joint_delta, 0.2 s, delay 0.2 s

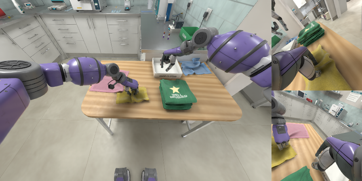R joints 97 48 -68 85 85 -60 0, 603 -174 970, -7 11 -99, 82 58 0, 12, tips 15 28 124, 15 65 125, 6 44 74, -10 40 66. L joints 103 29 -105 79 113 -39 -51, 520 22 818, 0 0 -100, -8 100 0, 5, tips 16 -33 123, 16 -63 124, 6 -43 68, -10 -40 61. Torso joints 432. Base. Head 0 52. Camera 161 0 1308, 62 0 -78, 0 -100 0

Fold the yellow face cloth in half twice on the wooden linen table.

R500499500499500500500501t500500500i500500500m500500500r500500500 L496501502496501498494495t500494499i500507499m500500495r500499495 B500500500
